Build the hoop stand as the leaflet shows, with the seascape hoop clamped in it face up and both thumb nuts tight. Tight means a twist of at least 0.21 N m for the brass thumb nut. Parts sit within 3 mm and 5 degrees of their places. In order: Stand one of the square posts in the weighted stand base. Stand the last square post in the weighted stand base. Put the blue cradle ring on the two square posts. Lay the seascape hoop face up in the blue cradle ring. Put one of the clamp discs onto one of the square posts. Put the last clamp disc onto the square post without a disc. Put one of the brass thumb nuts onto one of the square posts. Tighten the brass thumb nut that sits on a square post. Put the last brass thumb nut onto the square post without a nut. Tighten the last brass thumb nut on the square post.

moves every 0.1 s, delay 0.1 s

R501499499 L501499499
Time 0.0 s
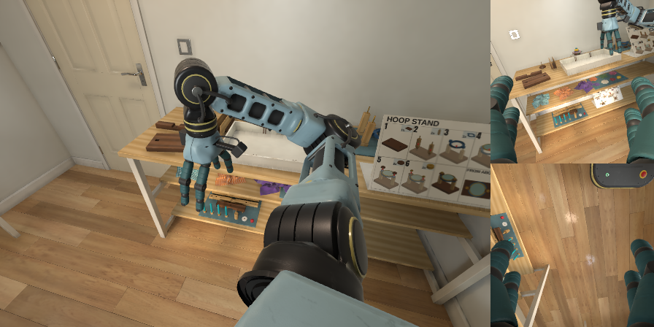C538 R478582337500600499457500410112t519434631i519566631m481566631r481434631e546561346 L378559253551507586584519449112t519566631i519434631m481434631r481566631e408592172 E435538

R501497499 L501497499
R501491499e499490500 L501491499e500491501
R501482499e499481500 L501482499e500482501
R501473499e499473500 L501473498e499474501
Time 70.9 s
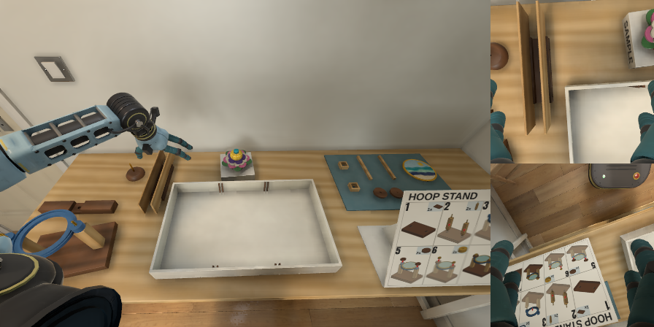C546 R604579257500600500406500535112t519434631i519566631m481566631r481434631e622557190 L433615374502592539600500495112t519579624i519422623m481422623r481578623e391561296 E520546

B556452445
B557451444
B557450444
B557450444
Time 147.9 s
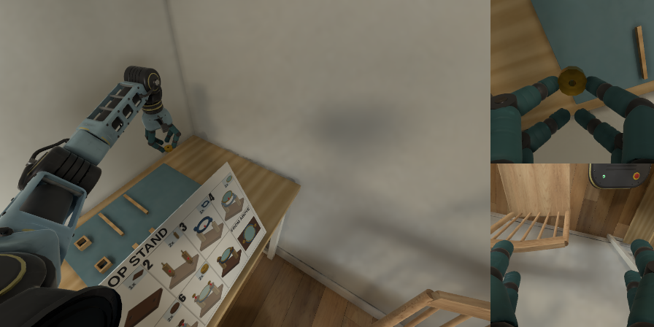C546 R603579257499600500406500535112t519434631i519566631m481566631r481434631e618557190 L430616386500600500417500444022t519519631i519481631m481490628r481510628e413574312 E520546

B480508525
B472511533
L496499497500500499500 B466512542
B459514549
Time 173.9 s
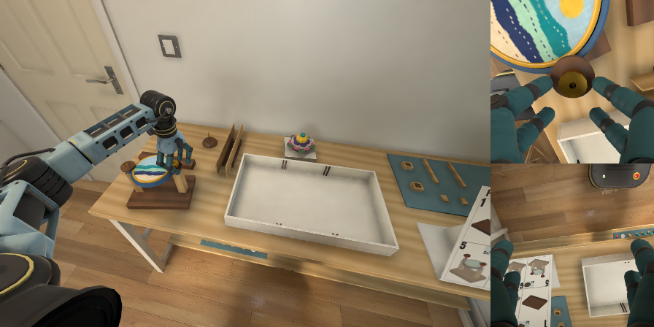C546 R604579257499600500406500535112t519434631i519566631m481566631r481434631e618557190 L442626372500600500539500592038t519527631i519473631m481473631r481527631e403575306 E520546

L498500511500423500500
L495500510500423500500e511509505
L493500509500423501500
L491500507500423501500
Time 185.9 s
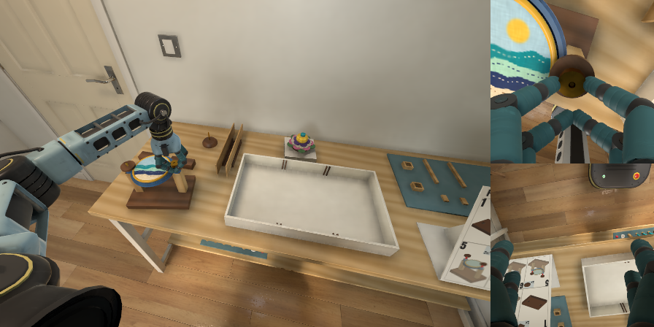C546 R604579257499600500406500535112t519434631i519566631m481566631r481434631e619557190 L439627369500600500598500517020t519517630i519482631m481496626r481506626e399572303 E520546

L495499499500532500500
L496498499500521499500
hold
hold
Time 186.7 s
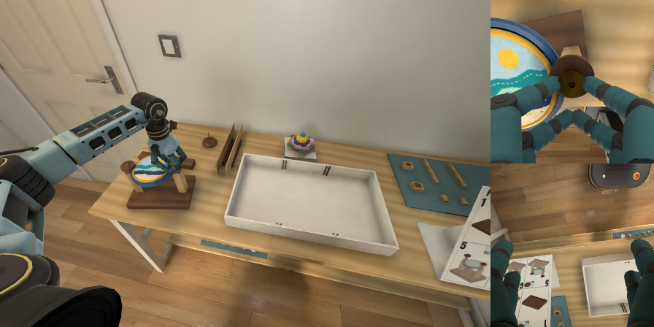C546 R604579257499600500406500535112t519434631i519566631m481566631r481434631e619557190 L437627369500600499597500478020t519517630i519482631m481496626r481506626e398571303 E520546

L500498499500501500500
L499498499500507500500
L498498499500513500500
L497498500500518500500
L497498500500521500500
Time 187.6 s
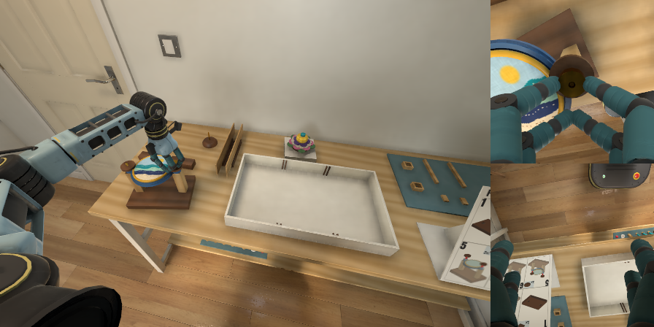C546 R604579257499600500406500535112t519434631i519566631m481566631r481434631e619557190 L436627369500600499588500453020t519517630i519482631m481496626r481506626e398571303 E520546

L498498500500515500500
hold
Lt499477490i501536479
Li501536479
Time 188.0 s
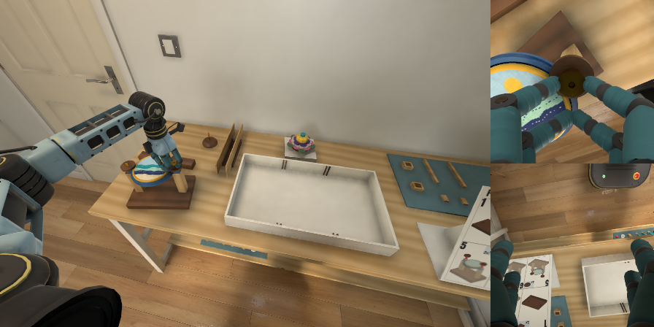C546 R604579257499600500406500535112t519434631i519566631m481566631r481434631e619557190 L435627370500600500577500436019t519517630i519482631m481496626r481506626e398570303 E520546

Li501536479
Li501536479
Li501536479
Li501536479
Li501536479
L501498499i501536479
Li502536479
Li502536479
Li502537479
Li502537479
Li502537479
L500498499500504499500i502537479
L499498499500510499500i502537479
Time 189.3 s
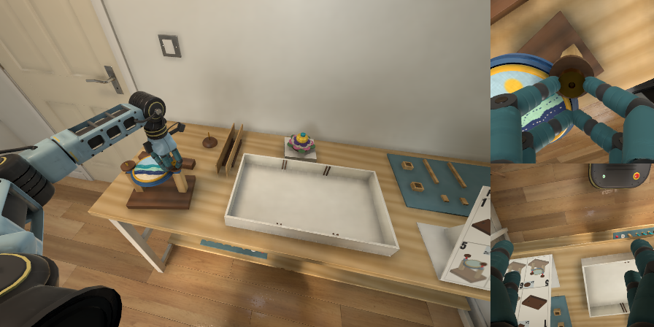C546 R604579257499600500406500535112t519434631i519566631m481566631r481434631e619557190 L435627370500600500576500435019t519517630i519482631m481496626r481506626e398570303 E520546

L498498500500517500500i502537479
L498498501500520500500i502537479
L498498501501522500500i502536479
L498498502501522500500i502536478
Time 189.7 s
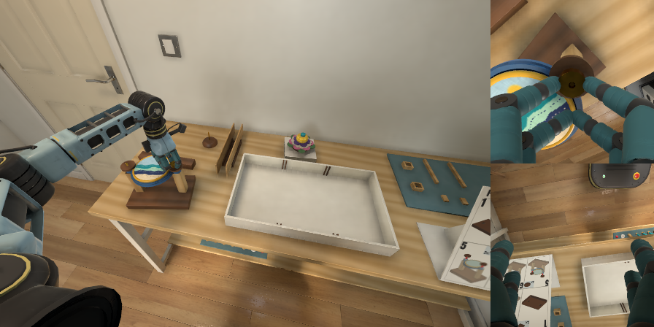C546 R604579257500600500406500535112t519434631i519566631m481566631r481434631e619557190 L435627370500600499566500425019t519517630i519482631m481496626r481506626e398570303 E520546

L498498502500522500500i502536479
L498498502500522500500i502536479
L499498501500518500500i502536479
Li502536479
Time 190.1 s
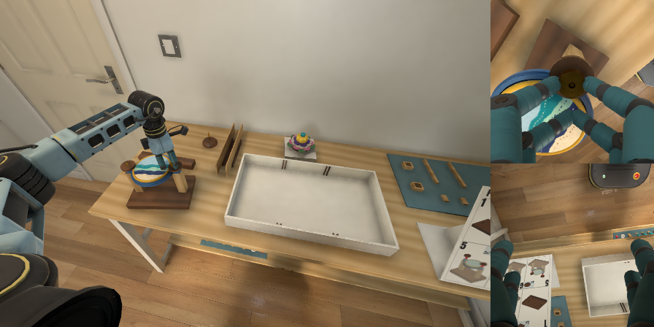C546 R604579257499600500406500535112t519434631i519566631m481566631r481434631e619557190 L434626371500600500545500411019t519517630i519482631m481496626r481506626e398570303 E520546

Li502536479
Li502536479
Li502536479
L500498499500501499500i502536478
Li502536478
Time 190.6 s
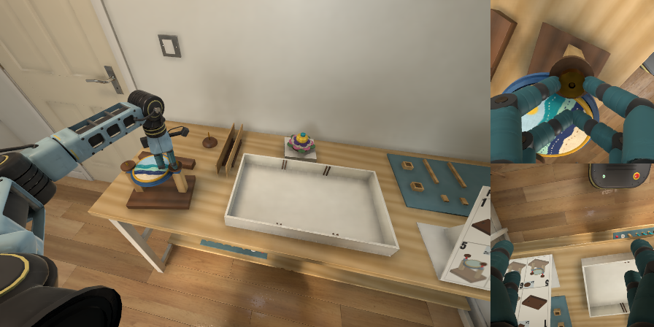C546 R604579257499600500406500535112t519434631i519566631m481566631r481434631e619557190 L434626372499600500537500407019t519517630i519482631m481496626r481506626e398570304 E520546

Li502536478
Li502536479
L500498499500502500500i502536479
L500498500500508500500i502536479
L500498501500514500500i502536479
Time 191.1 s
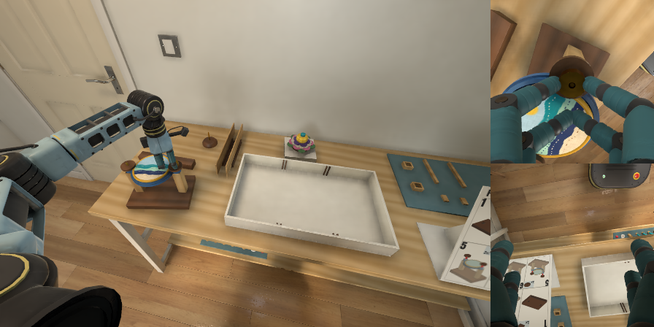C546 R604579257499600500406500535112t519434631i519566631m481566631r481434631e619557190 L434626372500600500537500407019t519517630i519482631m481496626r481506626e398570304 E520546

L499498501501519500500i502536479
L499498502501521500500i502536478
L499498502500522500500i502536478
L500498502500522500500i502536478
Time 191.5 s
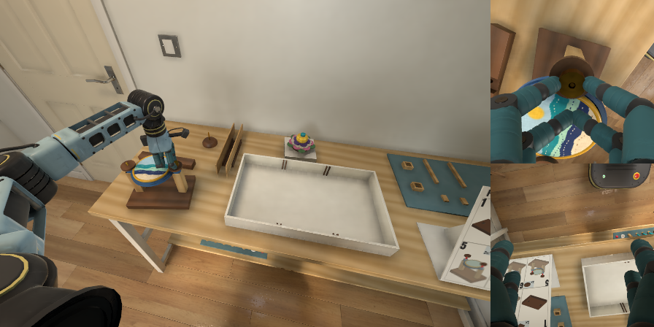C546 R604579257499600500406500535112t519434631i519566631m481566631r481434631e619557190 L433626372500600500520500402019t519517630i519482631m481496626r481506626e399570304 E520546

L500498502500522500500i502536478
L500498502500521500500i502536478
L500498501500515500500i502536478
L500498500500509499500i502536478
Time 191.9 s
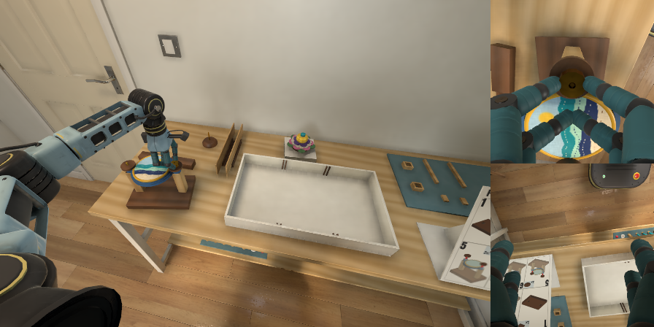C546 R604579257499600500406500535112t519434631i519566631m481566631r481434631e619557190 L433626374499600500496500400019t519517630i519482631m481496626r481506626e400570305 E520546

Li502536478
Li502536478
Li502536478
Li503536478
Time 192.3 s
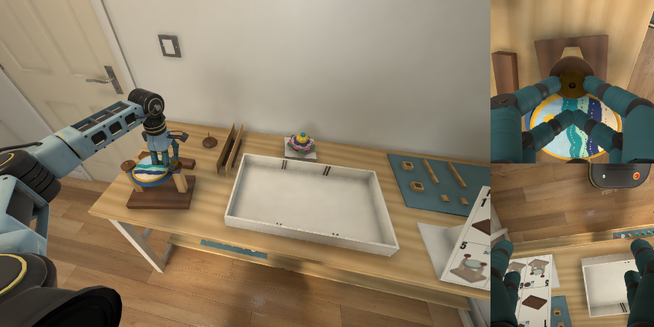C546 R604579257499600500406500535112t519434631i519566631m481566631r481434631e619557190 L433626374500600500489500401020t519518630i519482631m481496626r481506626e400570305 E520546

Lt499488496i502520492m500511495r500489495
Lt499500500i500499500m500499500r500499500
Lt500502500i500498500m500498500r500502500
Lt500504500i500496500m500496500r500504500
Lt500509500i500491500m500486502r500513502
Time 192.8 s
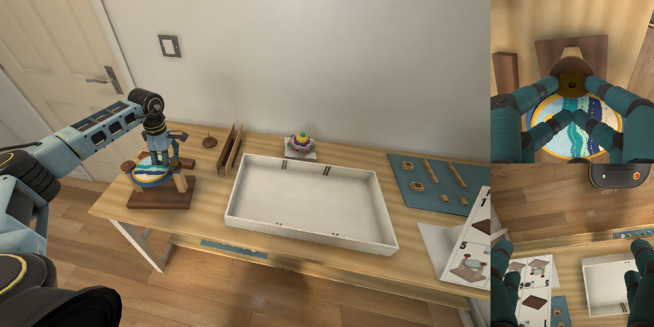C546 R604579257499600500406500535112t519434631i519566631m481566631r481434631e619557190 L433626374500600500489500401024t519520631i519479631m481493627r481507627e400570305 E520546

Lt500509500i500491500m500483503r500515503
Lt499505500i500495500m500485503r500514503
Li500499500m500490502r500510502
Lm500494502
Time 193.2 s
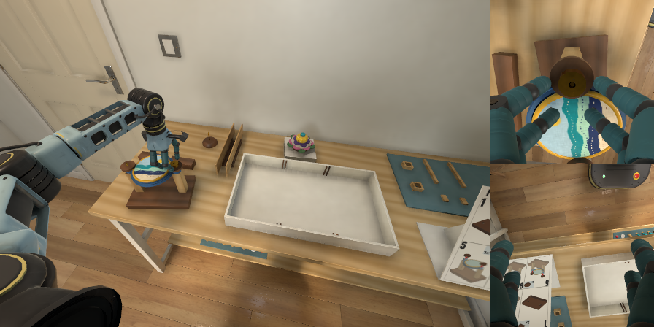C546 R604579257499600500406500535112t519434631i519566631m481566631r481434631e619557190 L433626374500600500488500401041t519529631i519471631m481477630r481523630e400570305 E520546

Lm500496501r500504501
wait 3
L500500499
hold
L499501499
hold
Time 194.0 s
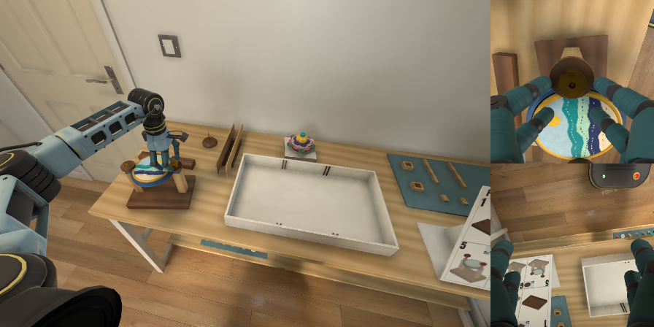C546 R604579257499600500406500535112t519434631i519566631m481566631r481434631e619557190 L433626374500600500488500401041t518529631i519472631m481472631r481527631e400570305 E520546

hold
L500499499
L500499499
hold
L501493499501499500500
L502482499501498500500
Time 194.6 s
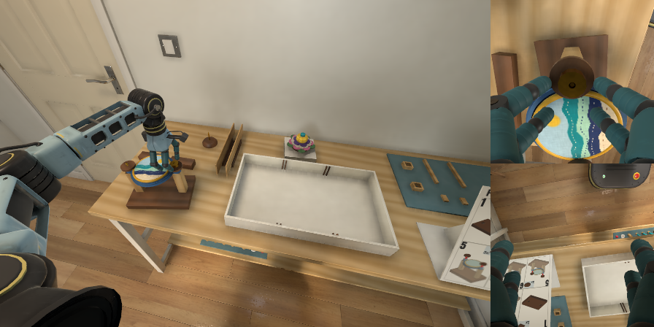C546 R604579257499600500406500535112t519434631i519566631m481566631r481434631e619557190 L433626374500600500488500401041t518529631i519472631m481472631r481527631e400570305 E520546

L508477498503490500500i500499500m500499500r500501500
L519481497505478498500
L529490496508467497500t500501500m500498500r500502500
L536497496510461495500
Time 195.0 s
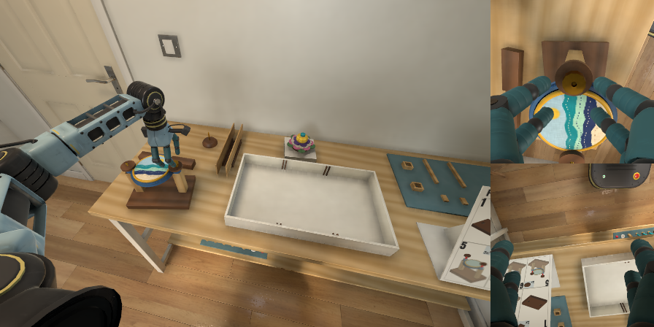C546 R604579257499600500406500535112t519434631i519566631m481566631r481434631e619557190 L436621374500600503498503400041t518529631i519471631m481472631r481528631e399569305 E520546

L538501495510459494500
L538503495510459492500
L537503495510459490500t500501500i500499500r500501500
L537504495510459489500
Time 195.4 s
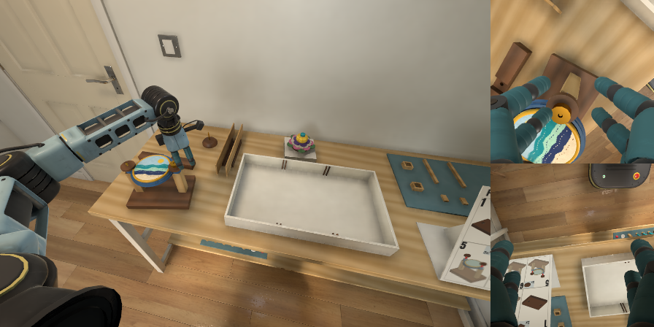C546 R604579257499600500406500535112t519434631i519566631m481566631r481434631e618557190 L449621373503599516547513413042t518529631i519471631m481471631r481529631e399570305 E520546

L536504496509460488500
L536504496508461487500
L531503496507466488500
L525502497506473490500
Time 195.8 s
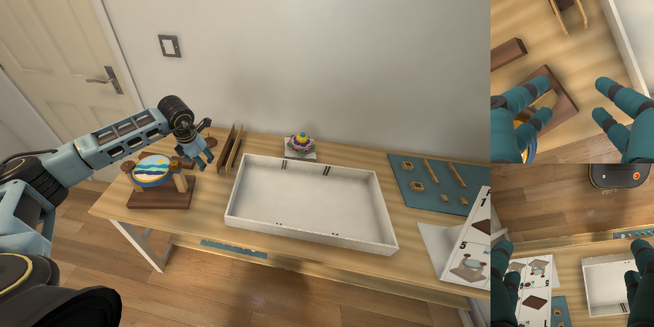C546 R604579257499600500406500535112t519434631i519566631m481566631r481434631e618557190 L461622372505596528582511444044t518530631i519470631m481471631r481530631e401573305 E520546

L516501497504482493500
L509500498
hold
L500500499501499499500
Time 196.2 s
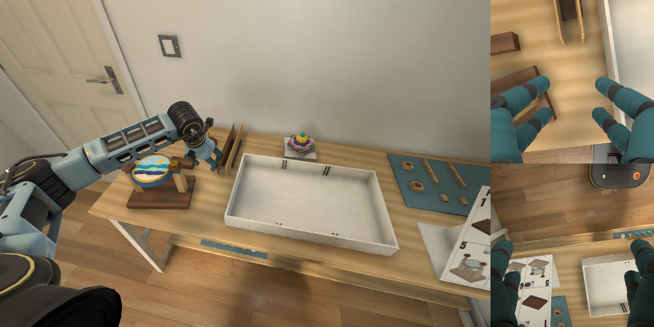C546 R604579257499600500406500535112t519434631i519566631m481566631r481434631e618557190 L467623371506594533592507462044t518530631i519470631m481471631r481530631e403576306 E520546

hold
hold
hold
B503498496
B509495489
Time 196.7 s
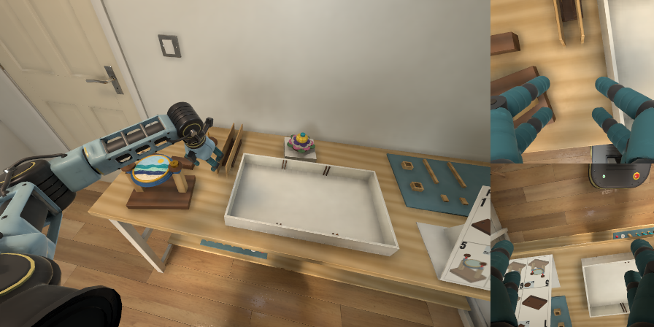C546 R604579257499600500406500535112t519434631i519566631m481566631r481434631e618557190 L467623371507594534593507463044t518530631i519470631m481471631r481530631e403576306 E520546

B517492481
L503500501 B524488473
B530484465
B536481458
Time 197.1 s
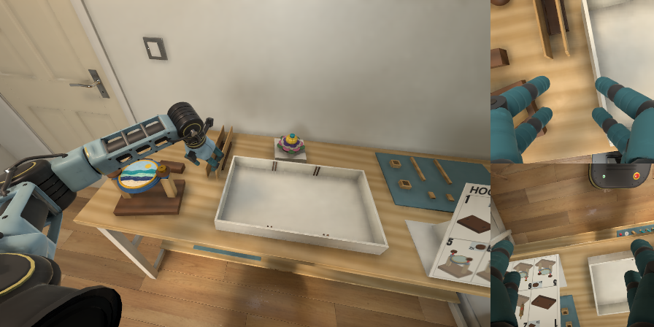C546 R604578258500600500406500535112t519434631i519566631m481566631r481434631e620557191 L467623372507594534593506463044t518530631i519470631m481471631r481530631e404576307 E520546

B541478452
B545475447
B549472441
B553470437
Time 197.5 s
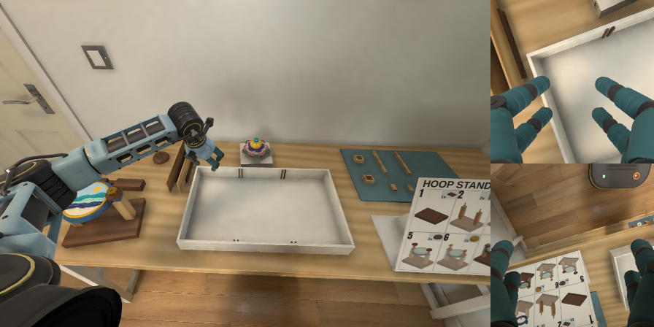C546 R604579257500600500406500535112t519434631i519566631m481566631r481434631e619557190 L467623372507594534593506463044t518530631i519470631m481471631r481530631e404576306 E520546

B556468433
B558466431
B560465429
B560465429
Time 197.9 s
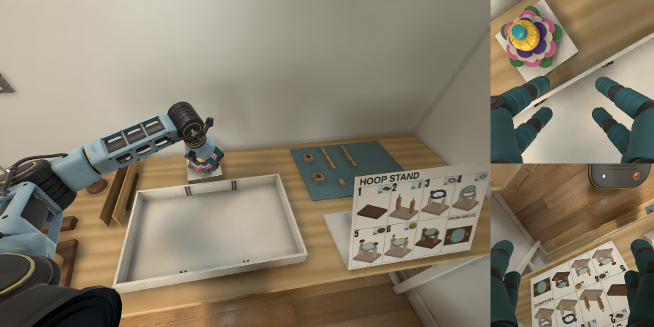C546 R604579257500600500406500535112t519434631i519566631m481566631r481434631e621557189 L467623372507594533593506463044t518530631i519470631m481471631r481530631e409576310 E520546

B559466429
B558467430
B557468432
B554469436
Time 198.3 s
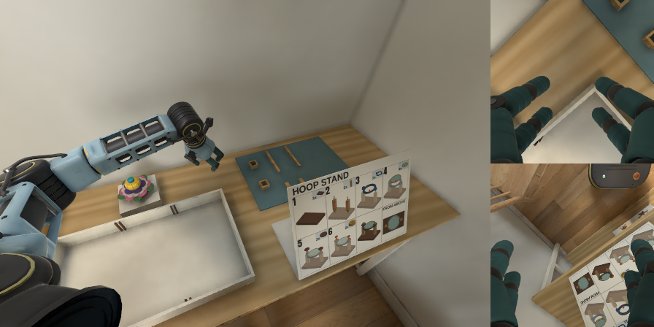C546 R603579257499600500406500535112t519434631i519566631m481566631r481434631e620557189 L467623371507594533593507463044t518530631i519470631m481471631r481530631e408576310 E520546

B551471440
B547473444
B543476449
B537480456
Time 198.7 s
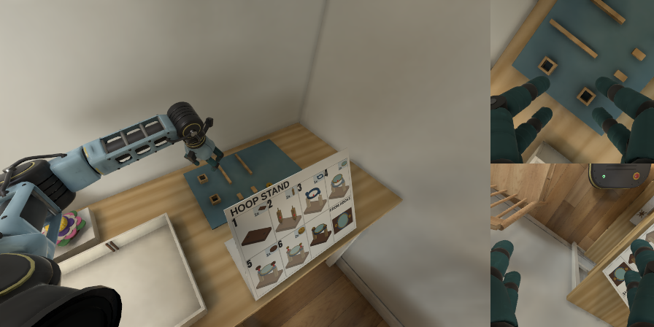C546 R603579257499600500406500535112t519434631i519566631m481566631r481434631e618558189 L467623371507594533593507463044t518530631i519470631m481471631r481530631e402576305 E520546

B532483463
B526487470
B519490478
B512494486
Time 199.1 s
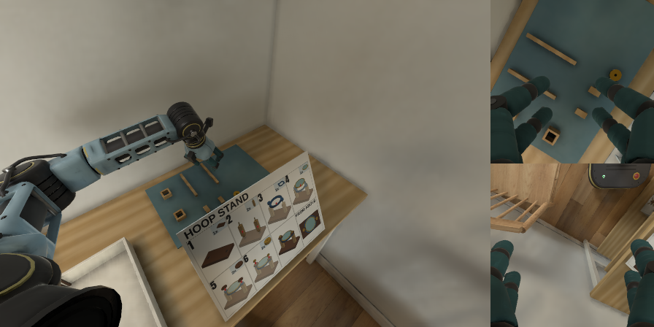C546 R603579257499600500406499535112t519434631i519566631m481566631r481434631e618558189 L467623371507594534593507463044t518530631i519470631m481471631r481530631e402576305 E520546

B505497493
hold
hold
hold
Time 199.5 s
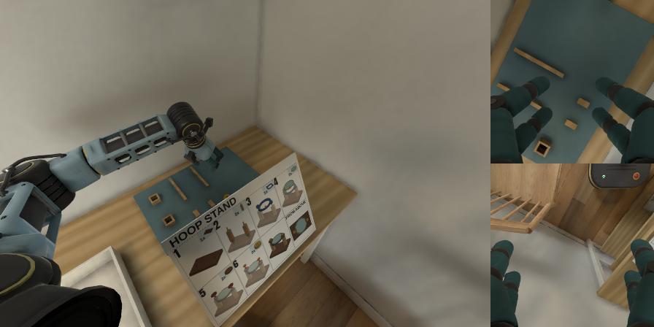C546 R603579257499600500406499535112t519434631i519566631m481566631r481434631e618558189 L466623371507594534593507463044t518530631i519470631m481471631r481530631e402576305 E520546

hold
hold
hold
hold
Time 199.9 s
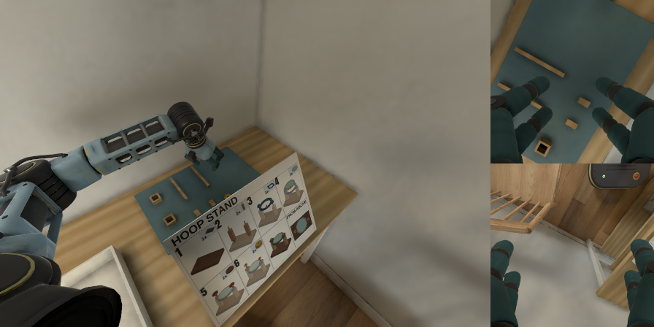C546 R604579257499600500406500535112t519434631i519566631m481566631r481434631e618557190 L467623371507594534593507463044t518530631i519470631m481471631r481530631e403576306 E520546

hold
L503506497498492497500
L508513494496483495500
L515523491493471492500
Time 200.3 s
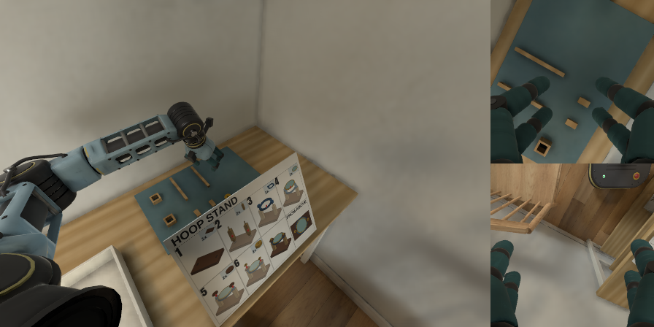C546 R604579257499600500406500535112t519434631i519566631m481566631r481434631e619557190 L467623371507594533593506464044t518530631i519470631m481471631r481530631e403576306 E520546

L518528489491463490500
L521532487490458489500
L521534486489456489500
L521534486489456490500
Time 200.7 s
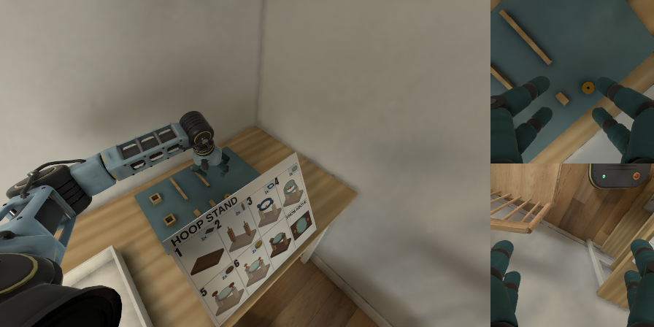C546 R604579257499600500406500535112t519434631i519566631m481566631r481434631e618557190 L472632368505596526600494501044t518530631i519470631m481471631r481530631e408582307 E520546

L521534486489455492500
L521533487490456493500
L520532487491458495500
L517526489493465496500
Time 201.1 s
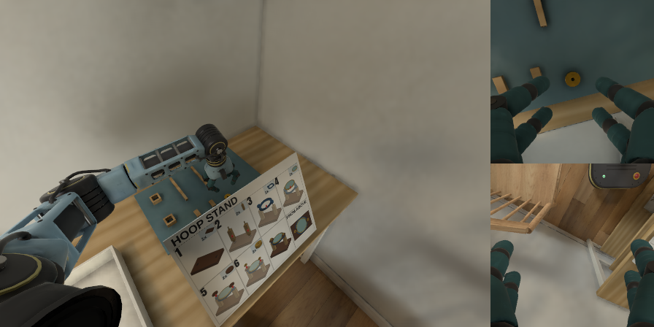C546 R603579257499600500406500535112t519434631i519566631m481566631r481434631e618557190 L479643364504599516586488550044t518530631i519470631m481471631r481530631e417589307 E520546

L512520491495473497500
L507511494497483498500
hold
hold
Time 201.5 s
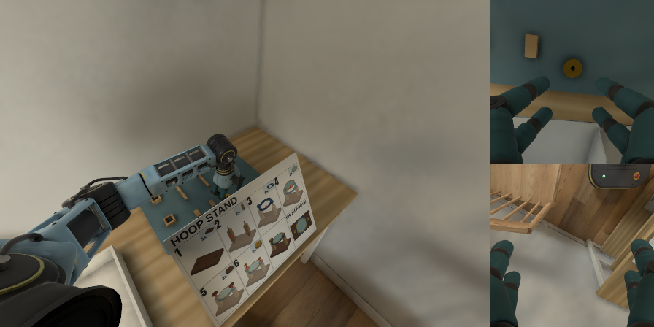C546 R603579257499600500406500535112t519434631i519566631m481566631r481434631e618557190 L484651361503599510563490577044t518530631i519470631m481471631r481530631e422593307 E520546

hold
hold
L500510503496499501500
L501520505493497502500
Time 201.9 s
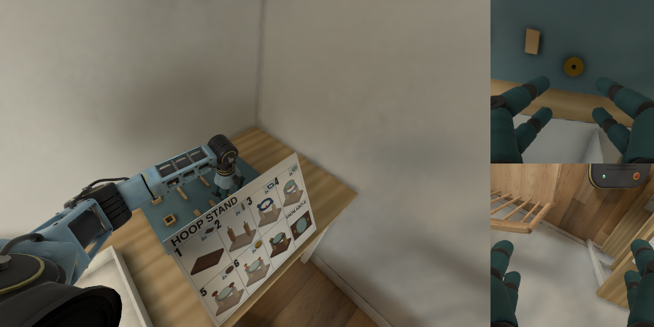C546 R603579257499600500406500535112t519434631i519566631m481566631r481434631e618557190 L485651360503599510561490579044t518530631i519470631m481471631r481530631e423594307 E520546

L502528506492496503500
L502531504493497502500
L501529502496498502500
L500524501
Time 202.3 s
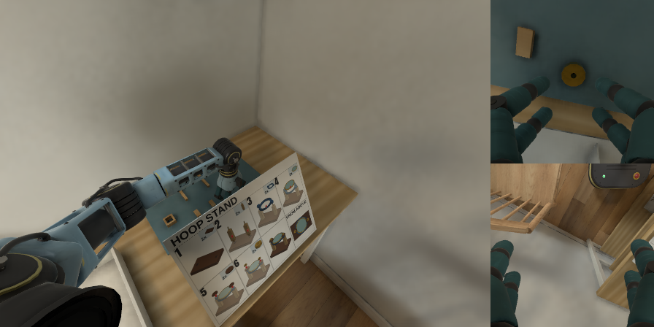C546 R603579257499600500406500535112t519434631i519566631m481566631r481434631e618557190 L485660362500600501558499581044t518530631i519470631m481471631r481530631e430595308 E520546

L499515500
hold
hold
hold
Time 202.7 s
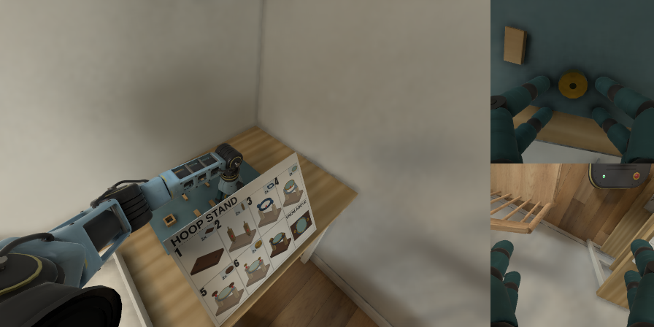C546 R603579257499600500406500535112t519434631i519566631m481566631r481434631e618557190 L485665362499600500558500582044t518530631i519470631m481471631r481530631e433596308 E520546

hold
Lt500494500i500506500m500506500r500494500
Lt500488500i500512500m500512500r500488500
Lt500488500i500512500m500512500r500488500
Lt500494500i500506500m500505500r500494500
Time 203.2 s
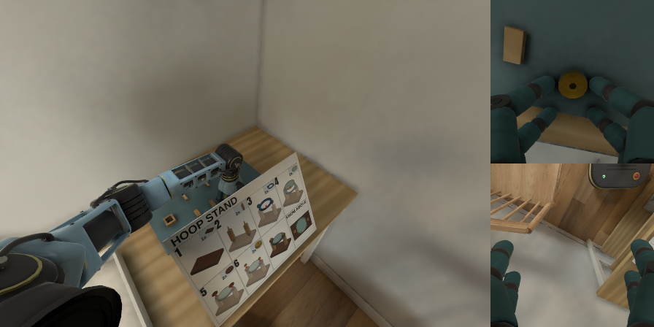C546 R603579257499600500406500535112t519434631i519566631m481566631r481434631e618557190 L485665362499600500558500582033t518524631i519475631m481475631r481525631e433596308 E520546

Lt500496499i500507498m500506498r500493498
Lt500492497i500514495m500511496r500488495
Lt500488495i500520491m500517493r500482492
Li500519492r500486494
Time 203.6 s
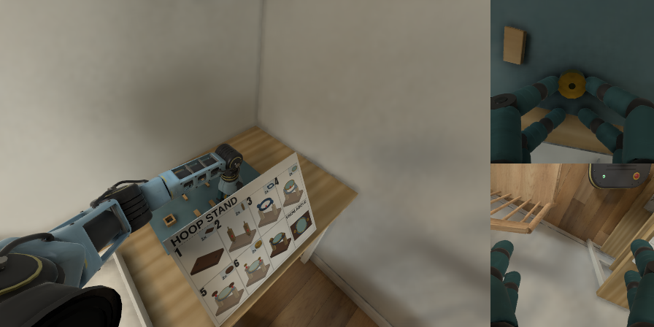C546 R603579257499600500406500535112t519434631i519566631m481566631r481434631e618557190 L485665362499600500558500582021t518518631i519481631m481488629r481512628e433596308 E520546

Lt500487495i500521492m500510496r500491496
Lt500487496m500507498r500494498
hold
hold
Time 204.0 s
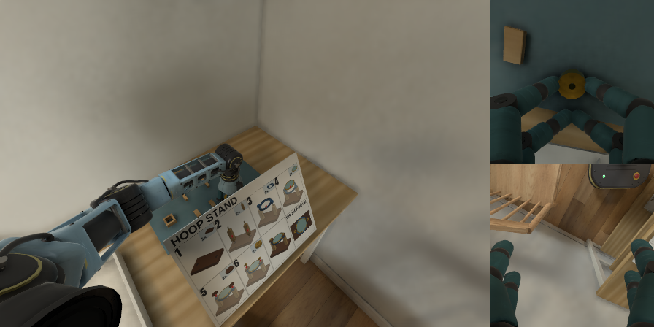C546 R603579257499600500406500535112t519434631i519566631m481566631r481434631e618557190 L485665362499600500558500582020t518518630i519481631m481494627r481506627e433596308 E520546

hold
L499487499500499500500
L497474500500496500500
L491465503500484499500
L484463507500472499500
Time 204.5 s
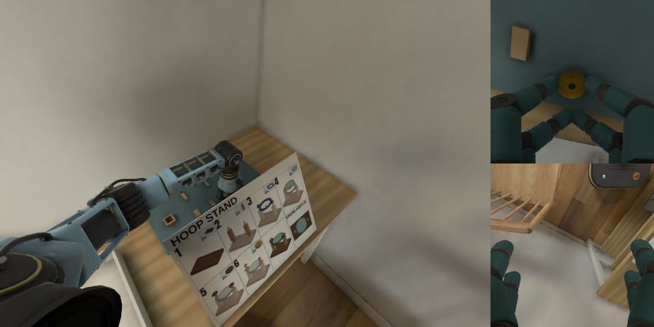C546 R603579257499600500406500535112t519434631i519566631m481566631r481434631e618557190 L485661362499600500556500583020t518518631i519481631m481494627r481506627e432595308 E520546

L479467509500462500500
L476472510499457500500e492497500
L475475511499455500500
L475477511499455500500
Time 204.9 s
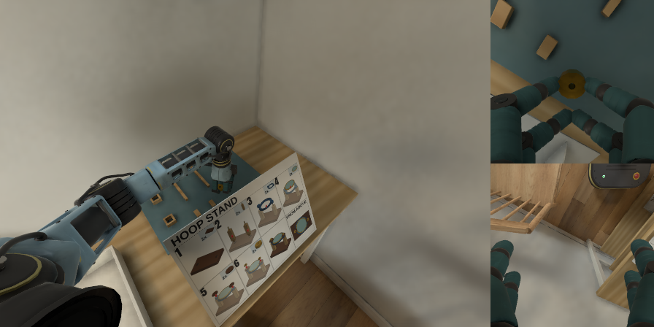C546 R603579257499600500406500535112t519434631i519566631m481566631r481434631e618557190 L480651365500600501523499597020t518518631i519481631m481494627r481506627e427593309 E520546

L475477511500455500500
L475477510500455501500
L475477510500455501500
L476477510500455500500
